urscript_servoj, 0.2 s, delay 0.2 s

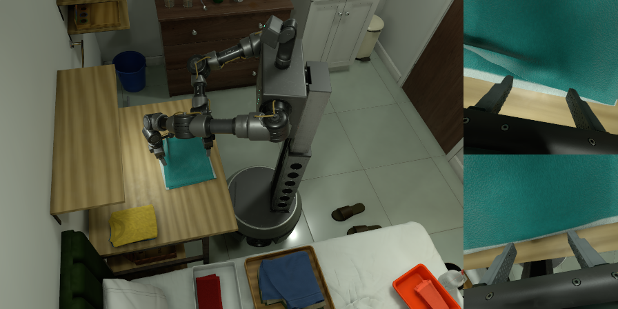R joints 72 -8 -115 89 -68 -18 -11, 366 32 808, 0 0 -100, 33 -94 0, 80. L joints 78 -4 -130 42 -55 28 -15, 588 107 810, -15 -5 -99, -33 94 0, 83. Torso joints 825. Base. Camera 255 1177 2429, -1 -57 -82, -100 -5 5
servoj([1.2534, -0.1461, -1.9996, 1.5616, -1.1898, -0.3106, -0.1936]) # right
rq_move(70) # right
servoj([1.3586, -0.0640, -2.2774, 0.7254, -0.9669, 0.4820, -0.2700]) # left
rq_move(62) # left
set_torso([0.825])
set_base([0.000, 0.000, 0.0000])

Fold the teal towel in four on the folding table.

servoj([1.2536, -0.1573, -2.0001, 1.5510, -1.1895, -0.3067, -0.2054]) # right
servoj([1.3643, -0.0327, -2.2570, 0.7642, -0.9693, 0.4546, -0.2595]) # left
